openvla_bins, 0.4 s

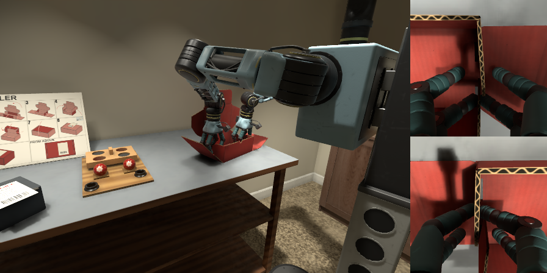R 184 27 1091, -11 91 39, -72 20 -66, 0, tips 18 -9 131, 19 5 125, -19 26 131, -19 -26 131. L 31 57 948, -3 95 30, -73 19 -66, 32, tips 19 24 131, 19 -24 131, -19 -6 125, -19 7 125. Base. Camera 385, 2 -95 -30

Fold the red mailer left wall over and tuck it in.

128 129 128 128 128 128 0 128 134 126 128 128 128 128 128 128 128 128 128 128 128 128 128 128 128 73 128 128 128 128 128 128 128 128 128 128 128 128 128 128 128
